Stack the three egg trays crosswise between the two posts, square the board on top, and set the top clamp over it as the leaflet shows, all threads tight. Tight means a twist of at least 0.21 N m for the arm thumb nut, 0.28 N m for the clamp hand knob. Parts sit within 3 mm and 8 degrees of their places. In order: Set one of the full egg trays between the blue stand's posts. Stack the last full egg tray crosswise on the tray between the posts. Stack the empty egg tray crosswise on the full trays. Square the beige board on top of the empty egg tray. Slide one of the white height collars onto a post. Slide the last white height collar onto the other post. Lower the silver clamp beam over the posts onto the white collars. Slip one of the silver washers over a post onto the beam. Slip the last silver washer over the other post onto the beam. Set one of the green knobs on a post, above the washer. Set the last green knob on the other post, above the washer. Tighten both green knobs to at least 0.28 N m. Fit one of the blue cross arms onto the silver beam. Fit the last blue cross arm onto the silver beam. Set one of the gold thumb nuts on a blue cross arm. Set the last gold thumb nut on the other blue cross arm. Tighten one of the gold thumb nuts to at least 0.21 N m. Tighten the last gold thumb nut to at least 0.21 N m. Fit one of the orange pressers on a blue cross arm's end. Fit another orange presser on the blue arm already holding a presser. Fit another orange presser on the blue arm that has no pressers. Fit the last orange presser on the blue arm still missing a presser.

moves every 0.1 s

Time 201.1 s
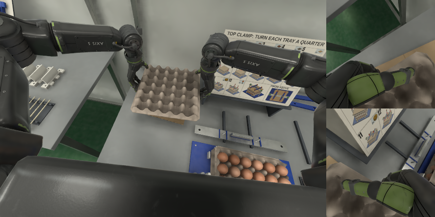C559 R538614346446582516581557483037t588538599i521591626m504591625r488590622l472588609e603553297 L482613357558581497581442490034t588457596i523407626m504409625r487410622l463406607e413540315

R501467469499497499500t496511500l492499500 L501466461500497499500t496492500i496502499
R500469472499497500500t498508499l491500500 L501469464499496500500t494488501i497503499e488481490
R500474476500497500500t498505499 L502474470499497500500t495489501e492483492
R500480482t499503499l499498501 L502481478499498499500i500501500
R500486488499499499500i499499500l506496501 L501486484500498499500t499497500
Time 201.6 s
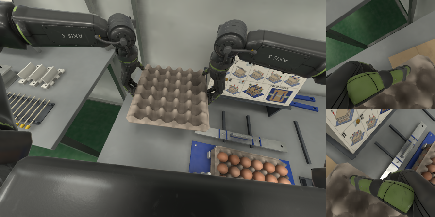C559 R539599333445583514582556487025t583551599i521591625m504591625r488590622l461591608e608547293 L482599340559581500581441494022t583447597i520410625m504409625r487410622l463408608e407531311

R500491493499499500500t499501500l509494502 L500491490t500498499i501500500
R499496496l509492502 Lt500499499i501500500
Rl506491502 L501498498
Rt499500501 Li501500501
R499499499i501500500l500494501 Lt500500501
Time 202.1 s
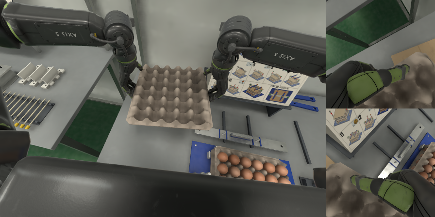C559 R539597331445583512582556488024t582552599i520590625m504591625r488590622l473587609e609546292 L482597338559581501581441495021t583445596i521409625m504409625r487410622l463408608e406530309

Rt499499501l494497501 Lt499500501i500501501
Rl491500500 Li500503501 B499499500
Rt500499500l491502500 Li499504500 B498498500
Rt501497500l491501500 Li499504499 B497497499
Rt506487500l495498500 Lt500501500i498502499 B496495499
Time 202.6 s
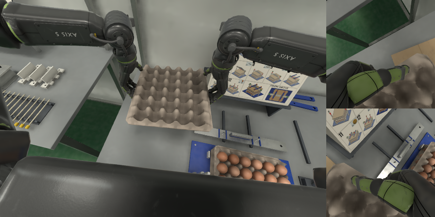C559 R539597331445583512582556488023t581552600i521590625m504591625r488590622l463590609e609546292 L482597338559581501581441495020t582445597i521411626m504409625r487410622l463409608e406530309

Rt506486500l500498501 Li499500498 B495494499
Rt506486500l506498501 Li500499499 B495494499
Rt502496500l508499500 Li501498499 B494494498
Rt497507500l508500500 Lt500501500i501498501 B493493499
Rt495511500l504502499 Lt505510500 B493492499
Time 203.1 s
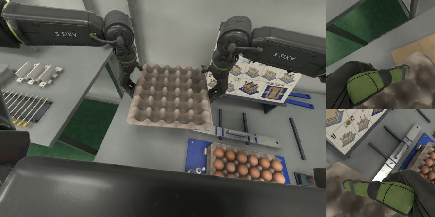C559 R539597331445583512582556488036t587539600i521590625m504591625r488590622l470589609e609546292 L482597338559581501581441495021t583445596i521409624m504409625r487410622l463408608e406530309

Rt496510500l502506498 Lt506514500i500500501 B494492499
Rt496507500l498506498 Lt506514500 B493493498
Rt497505500l493505498 Lt502504500i500501500 B493493498
Rt498503500l490502499 Lt496491501l499499499 B494493498
Rt499502499i499499500l494495502 Lt494488501l498500500 B494493499
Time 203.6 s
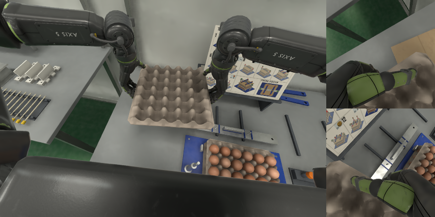C559 R539597331445583512582556488024t581552600i521591625m504591625r488590622l466596606e609546293 L483597338559581501581441495032t588456597i521409625m504409625r487410622l463410609e406530310

Rl500494502 Lt495490500l497500500 B495494499
Rt499501500l504492503 Lt498494499 B496495499
Rl507490503 B496496499
Rl506493502 Lt499499500i500501501 B497497500
Rl505493502 B498498500
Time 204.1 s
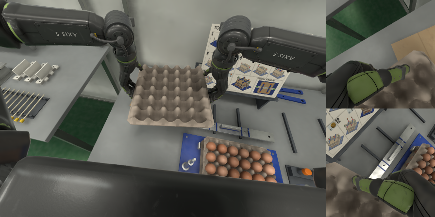C559 R539597331445583512582556488022t580553599i520590625m504591625r488590622l470589609e609546293 L482597338559581501581441495022t583446596i521408625m504409625r487410622l460408608e406530310

Rl501494502 Li501504501
Rl497494502 Li501506501
Rl493495502 Li501508501 B499499500
Rl492496501 Li500509500 B498497499
Rl492498500 Lt499500501i499508500 B497496499
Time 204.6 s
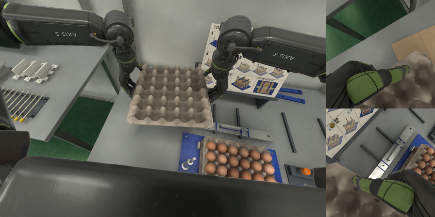C559 R539597331446583512582556488022t580553599i520590625m504591625r488590622l465587610e609546292 L482597338559581501581441495021t583446597i522410626m504409625r487410622l460408608e406530309

Rl495502499 Li498506499 B497496499
Rl500507498 Lt504508500i497503499 B496495499
Rl507508497 Lt507514499i497501499l499502500 B495494499
Rl507508497 Lt502503500i498497500l498502500 B494494499
Rl508506497 Lt497494500i500493501l498501500 B494494499
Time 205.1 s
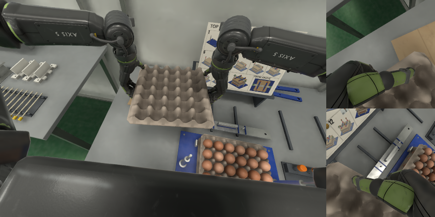C559 R539597331445583512582556488022t580553599i520590625m504591625r488590622l467593608e609546293 L483597338559581501581441495030t587456597i519412625m504409625r487410622l459411608e406530309

Ri501500500 Li502495501l498501500 B493493499
Ri501501500l502498501 Lt498493499i503497501l498501500 B493492498
Rl497495502 Li502501500l498502500 B493492498
Ri501500500l496495502 Lt500499500i501502500l498502500 B493492498
Ri500499500l494492502 Li500503500l498502500 B493492499
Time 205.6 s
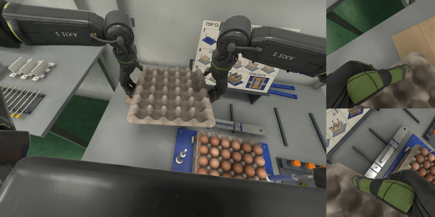C559 R539597331445583512582556487023t580553599i522591625m504591625r488590622l469592608e609546293 L483597338559581501581441495022t583445596i521407626m504409625r487410622l456412608e406530310

Rl494490503 Li500504500l498502500 B493492499
Rl495490503 Li499505499l498502500 B494493499
Rl499492502 Li499506499 B494494498
Rl504495501 B495494499
Rl508499500 Li500503501 B495494499
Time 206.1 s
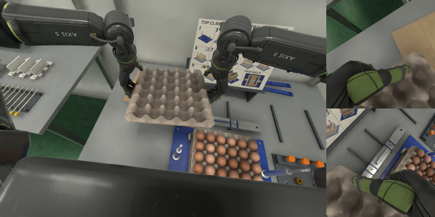C559 R539597331445583512582556488023t580553599i521591625m504591625r488590622l463585610e609546293 L482597338559581501581441495020t583446597i521411624m504409625r487410622l453413608e406530310

Rl507503499 Li500501502 B496495499
Rl506505498 Li500502502l499501500 B496496499
Rl503503499 Lt499500500i500502502
Rl502499500 Li501501501l499501500 B498498500
Rl498493502 Li501500500
